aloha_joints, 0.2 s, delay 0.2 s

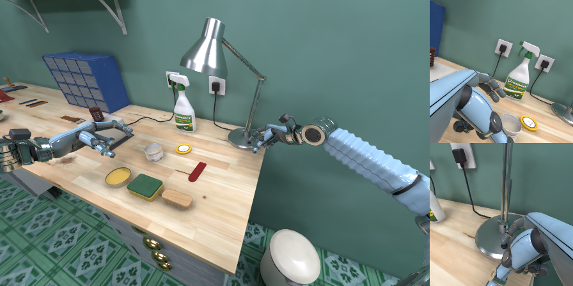R joints 3 69 9 108 69 -50 64, 542 -369 52, 16 69 -70, 89 -41 -20, 52, tips 16 36 127, 16 142 127, 7 69 81, -10 63 71, -20 61 62. L joints 84 67 -92 76 7 34 146, 642 98 128, -33 -79 -52, -91 40 -4, 100, tips 16 -31 128, 26 -147 128, 7 -147 127, -9 -63 72, -21 -61 62. Torso joints 363. Camera 135 -34 435, 74 -31 -60, -38 -92 0
[1.474, 1.167, -1.608, 1.332, 0.129, 0.598, 2.543, 0.92, 0.016, -0.031, 0.128, 0.026, -0.147, 0.128, 0.007, -0.147, 0.127, -0.009, -0.063, 0.072, -0.021, -0.061, 0.062, 0.054, 1.208, 0.160, 1.882, 1.197, -0.870, 1.120, 0.49, 0.016, 0.036, 0.127, 0.016, 0.142, 0.127, 0.007, 0.069, 0.081, -0.010, 0.063, 0.071, -0.020, 0.061, 0.062, 0.363]

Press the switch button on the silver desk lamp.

[1.474, 1.166, -1.608, 1.331, 0.129, 0.599, 2.543, 0.93, 0.016, -0.031, 0.128, 0.026, -0.147, 0.128, 0.007, -0.148, 0.127, -0.009, -0.063, 0.071, -0.020, -0.061, 0.062, 0.045, 1.207, 0.145, 1.877, 1.192, -0.847, 1.118, 0.49, 0.016, 0.036, 0.127, 0.016, 0.142, 0.127, 0.007, 0.069, 0.081, -0.010, 0.063, 0.071, -0.020, 0.061, 0.062, 0.363]
